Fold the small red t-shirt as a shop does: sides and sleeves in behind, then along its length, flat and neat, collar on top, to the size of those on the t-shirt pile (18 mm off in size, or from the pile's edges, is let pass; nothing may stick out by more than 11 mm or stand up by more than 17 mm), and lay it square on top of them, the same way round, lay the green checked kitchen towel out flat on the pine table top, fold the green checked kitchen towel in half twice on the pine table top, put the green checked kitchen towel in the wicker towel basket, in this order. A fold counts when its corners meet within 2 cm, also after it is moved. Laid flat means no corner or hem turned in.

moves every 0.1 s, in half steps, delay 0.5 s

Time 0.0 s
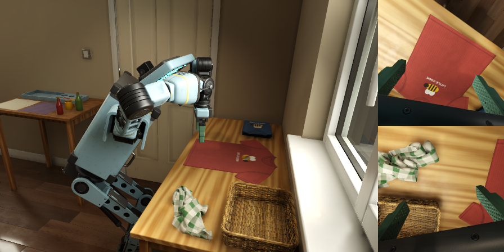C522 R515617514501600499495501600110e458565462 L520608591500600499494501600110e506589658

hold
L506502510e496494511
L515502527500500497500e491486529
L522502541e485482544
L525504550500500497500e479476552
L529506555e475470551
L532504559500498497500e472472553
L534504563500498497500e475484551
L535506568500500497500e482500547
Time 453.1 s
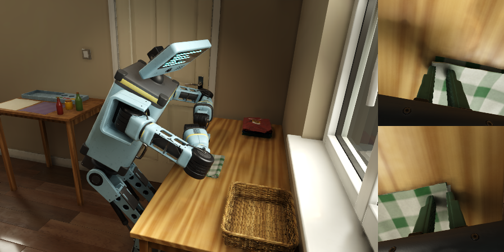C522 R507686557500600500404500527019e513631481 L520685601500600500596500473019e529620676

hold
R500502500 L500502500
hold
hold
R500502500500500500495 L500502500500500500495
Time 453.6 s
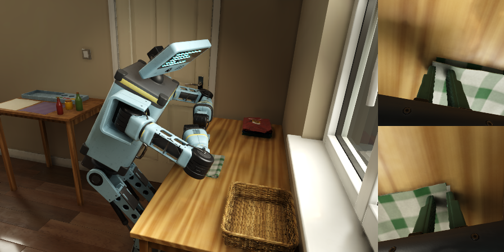C522 R507686557500600500404500527019e512631481 L520685601500600500596500473019e529621676

hold
hold
hold
R500502500500500500497 L500502500500500500497
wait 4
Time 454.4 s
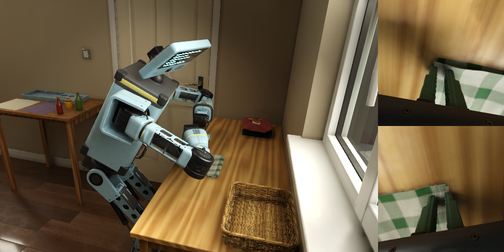C522 R507686557500600500404500527014e512631481 L520685601500600500596500473014e529621676

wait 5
R500502500500500500497 L502502499500500500497
R500502500500500500497
hold
hold
R500502500500500500497 L501502502500500500497
hold
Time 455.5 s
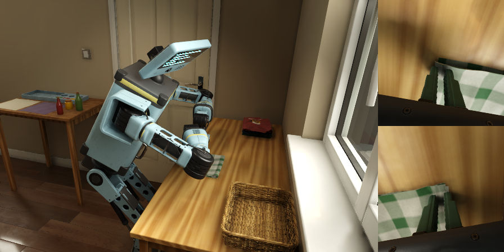C522 R507686557500600500404500527008e512631481 L520685601500600500596500473008e529621676

R500502500500500500507 L500502500500500500507
hold
hold
hold
hold
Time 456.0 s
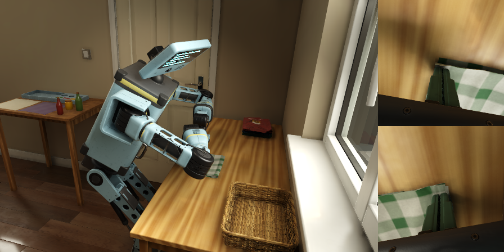C522 R507686557500600500404500527000e512631481 L520685601500600500596500473000e529621676

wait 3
R501496502 L500496497
R501490502498500501505 L499490496500500500506
R501480502 L500480497
R503472500500500500506 L502472499500500500508e507480499
R503466500 L503466497e507476499
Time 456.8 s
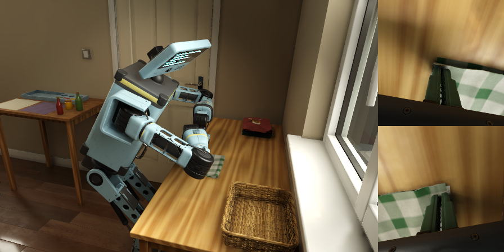C522 R507686557500600500404500527004e512631481 L520685601500600500596500473004e529621676

R504464499500500500508 L503464497500500500508e506478500
R506466498 L509464498
R509470498 L509470498
R507480499 L507482499
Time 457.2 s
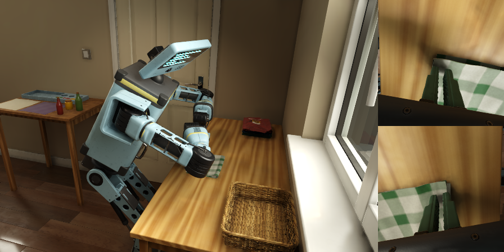C522 R508682557500600500404500527014e514629482 L520681600500600500596500473014e530619676

hold
R500500500 L500500500
hold
hold
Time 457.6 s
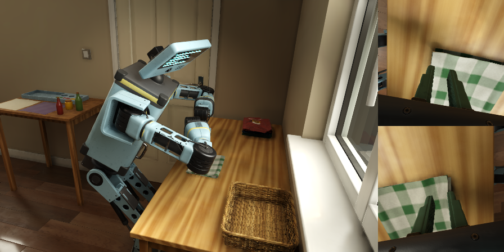C522 R509674557500600500404500527022e515625481 L521673600500600500596500473022e531614676

hold
R520500496501500502504 L519500492501500502504
R540500494501500504508 L538500483500500503508
R554500493501500504500 L553500476501500504500
R563500493501500504504 L560500475501500504504
R562500492501500504500 L561500476501500504500
R557502490501500504503 L557502480501500504503
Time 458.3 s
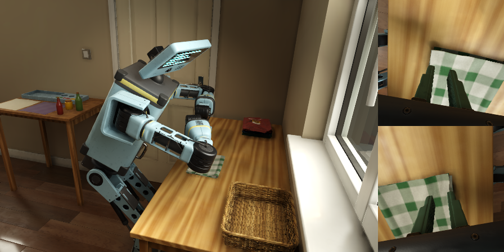C522 R511674557499600500404499527024e515625481 L523673599499600500596501473026e531614675

R553506488 L551506483
R548512488503500503504 L548512485501500502503e510496475
R545518488501500504500 L546518486500500503500
R543524489501500504503 L545524488500500503504
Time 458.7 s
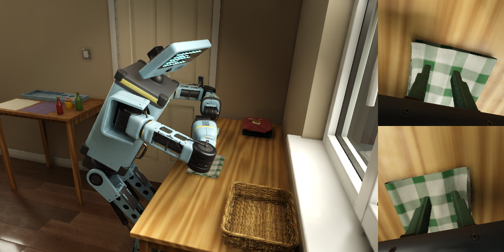C522 R522674555496600501404496527034e515623479 L534673594496600501596504473034e534613669

R538524491e501500504 L538526491503500503500
R529520494501500502500 L529520491
R517510496 L516510494500500500500
hold
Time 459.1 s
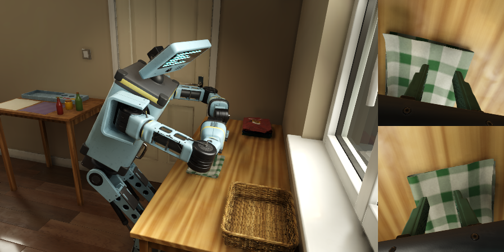C522 R534676552493600502404493527041e515623479 L545675591493600502596507473040e536613664

hold
hold
R500510500 L500510500
R500520500 L500520500
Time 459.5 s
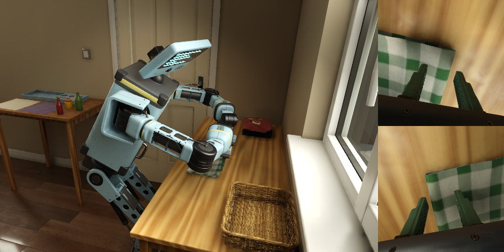C522 R541680550491600503404490526044e515623480 L553679588491600503596509473044e537615660

R500524500 L497524500
R500522500 L497520500
R499516498 L500516500
R500512500 L500512500
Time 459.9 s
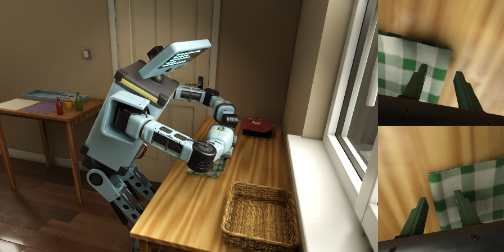C522 R541680550491600503404491527044e515624480 L553680588491600503596509473044e537616660

R500508500 L500508500
R500506500 L500506500
L500504500
hold
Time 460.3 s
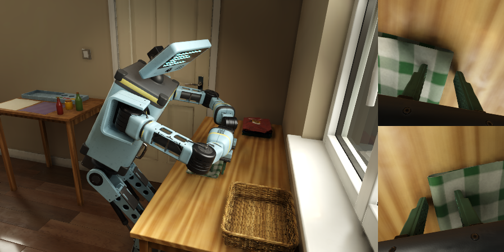C522 R541685550491600503404491527044e514626480 L553684588491600503596509473044e536618659

hold
R498504501501500502495 L498504501500500503494
R496504501501500502489 L494504502500500503489
R491504502 L493504504
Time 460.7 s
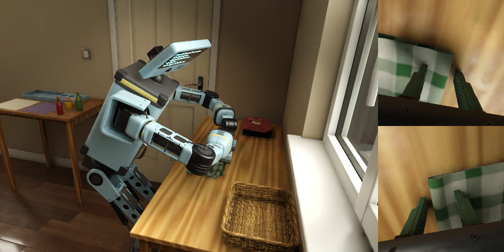C522 R541687550491600503404491527044e514627480 L553686588491600503596509473044e536619659

R489504502500500503490 L490504503501500502494
R489504502500500503490 L490504503
R493502501500500503497 L491502502501500504490
R494502502 L491502502501500504490
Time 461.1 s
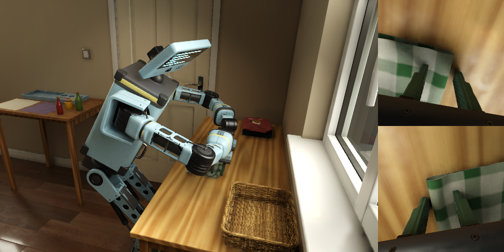C522 R541687550491600503404491527033e514627480 L553686588491600502596509473034e536619660

R494502502501500504493 L494502502501500504496
R493502501 L494502502
R493502501501502504495 L494502502503500503493
R493502501 L491502502501500504500
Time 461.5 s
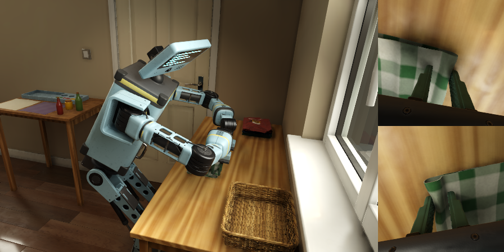C522 R540687550490599503404490526021e514627480 L551686589490599503596510473019e536619660

R493504501501500504494 L494502502501500504496
R494502500501500504494 L496502501501500504500
R497502500500500506495 L497502503502500506495
R497504500501500507495 L498502501502500506500
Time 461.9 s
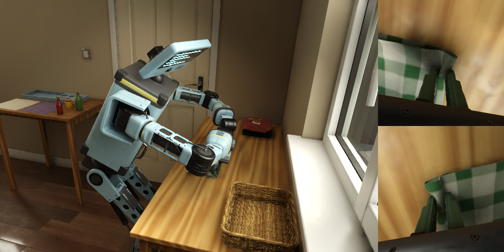C522 R538687551488599504405487527012e514627480 L550686589488599504596513474011e536619660

R498504501502500506495 L500502500501500504500
R500502500
hold
hold
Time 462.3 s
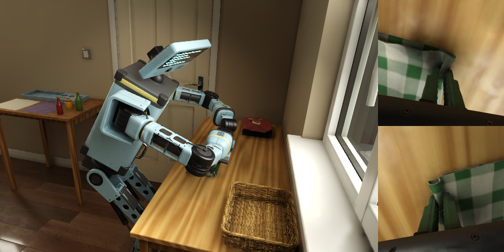C522 R537687551484599504405483527009e514628480 L549686590483598505595517474009e536619660

R500498500 L500498500
R500494500 L499494498
R498490501499500498500 L500488500500500497500
R498484501499500496500 L500482500
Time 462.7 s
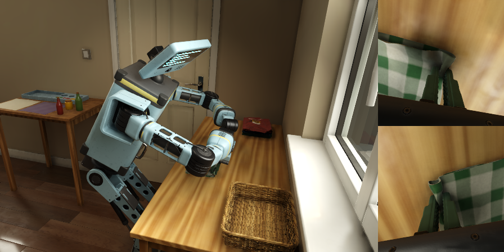C522 R537687551482598505405481527009e514628480 L549686589482598505595519474009e536619659

R498478501499500496490 L497476500499500496500
R496472501499500496500 L494472500499500496500
R494464502498500494500 L494466502498500494500e502476511
R493460501498500491500e507474496 L491460502498500494500
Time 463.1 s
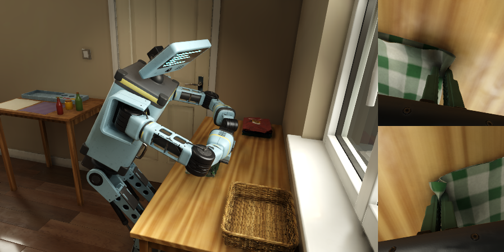C522 R537685551483598505405482527003e514627480 L549684589483598505595517474009e536619659

R491458502498498491500e506472495 L491458502498500491500
R493458501496500493500e506474498 L494456502498500491500
R493456501496500493500 L496456501499500493500
R494454502498500491500 L496456501499500493500
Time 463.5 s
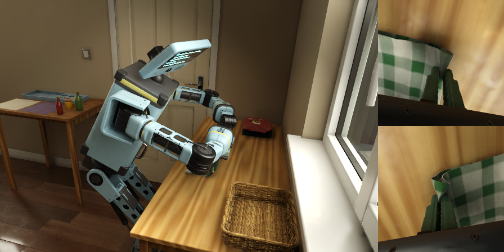C522 R536679552487599504405486527003e515625480 L548678589487599504595514474009e536615661

R496452501498500491500 L496454501498500491500
R497452500498500491500 L496450501496500493500
R497452500 L496450501498500494500
R496452501499500496500 L496452501499500496500
